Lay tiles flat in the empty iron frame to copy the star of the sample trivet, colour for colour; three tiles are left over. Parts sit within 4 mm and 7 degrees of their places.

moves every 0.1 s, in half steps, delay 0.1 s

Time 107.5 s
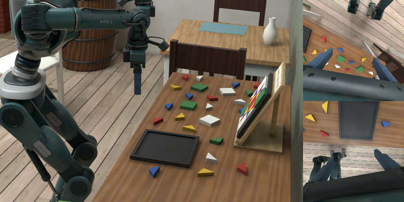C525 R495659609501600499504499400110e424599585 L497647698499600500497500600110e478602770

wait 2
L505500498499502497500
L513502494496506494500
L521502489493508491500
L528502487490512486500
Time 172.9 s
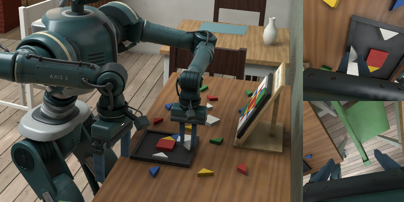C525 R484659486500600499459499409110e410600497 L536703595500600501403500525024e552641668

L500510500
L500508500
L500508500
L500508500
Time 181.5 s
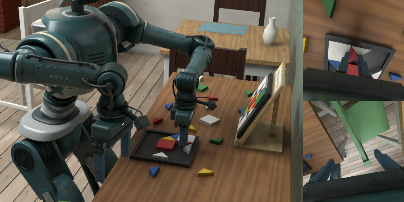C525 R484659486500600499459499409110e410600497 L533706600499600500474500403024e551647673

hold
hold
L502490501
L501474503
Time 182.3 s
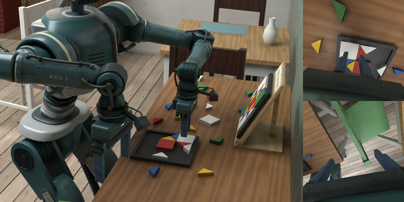C525 R484659486500600499459499409110e410600497 L535699609499600500469500405031e552644680

L526502609500520500516
L525510602500518500500
L518518579502514501500
L511524546502508501500
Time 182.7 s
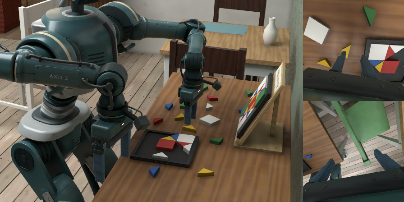C525 R484659486500600499459499409110e410600497 L540699629499600499457499410041e545641704

L506522519e492496516
L502512505501502498500
hold
hold
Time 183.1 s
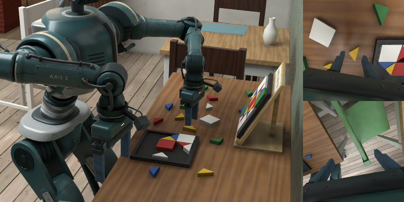C525 R484659486500600499459499409110e410600497 L542703635500600500453500412047e543640710

hold
hold
L500506500500500500492
L497514501
L497522503500498500500
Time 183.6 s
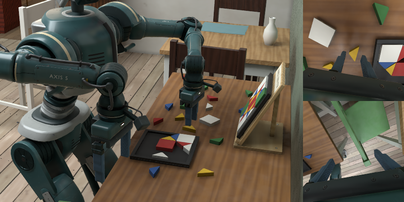C525 R484659486500600499459499409110e410600497 L542704635500600500453500412039e543640710

L499524502
L500520500
L500512500500500500481
L500506500
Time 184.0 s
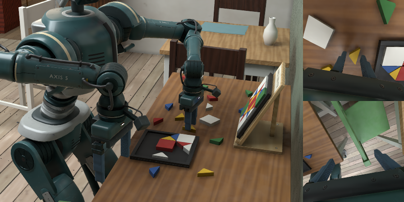C525 R485659486500600499459499409110e410600497 L541709635500600500454500411034e542642710

L500502500
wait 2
L500498500
L500492500
L500478500
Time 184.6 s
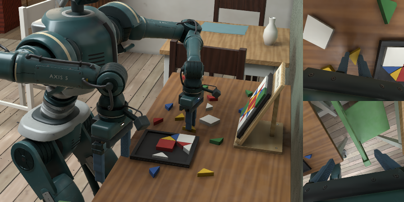C525 R484659486500600499459499409110e410600497 L541709635500600500454500411024e542642710

L498466495500506500500
L492460474500526500500
L483460452500548500500
L479470435500564500500
